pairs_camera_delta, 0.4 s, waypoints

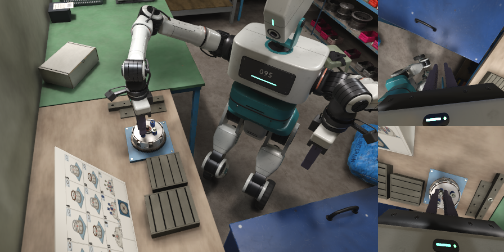R -170 11 984, -5 67 74, -37 -70 61, 16. L 352 104 800, -4 66 75, -67 53 -52, 20. Base. Camera 855, 5 -67 -74

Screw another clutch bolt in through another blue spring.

R: position x=+0 y=+0 z=+0 rotation rx=+1.4 ry=-19.4 rz=-21.1 grip=-16 | L: position x=+0 y=+0 z=+0
